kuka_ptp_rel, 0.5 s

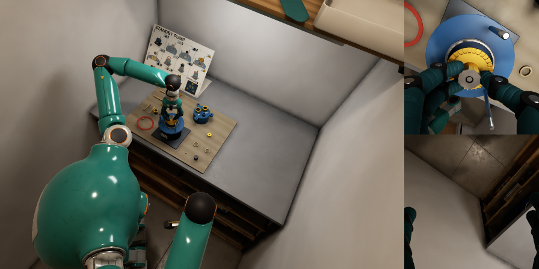R joints -5 140 77 104 -39 104 154, 325 -181 359, 0 0 -100, 0 100 0, 126, tips 0 -75 146, 12 74 147, -12 74 147. L joints 96 128 -66 127 -66 86 11, 320 429 156, 0 -1 -100, 97 -24 0, 15, tips 0 16 145, 12 -17 147, -12 -15 146. Torso joints 399. Base. Camera 241 -353 1145, 18 55 -82, 98 -16 11

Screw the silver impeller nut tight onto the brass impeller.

R: PTP_REL {A1 -0.10, A2 0.03, A3 -0.05, A4 -0.01, A5 -0.04, A6 -0.07, A7 -0.06}
L: PTP_REL {A1 4.27, A2 -0.38, A3 -3.33, A4 0.52, A5 -0.85, A6 1.19, A7 -59.53}
L: GRIP(0.6)
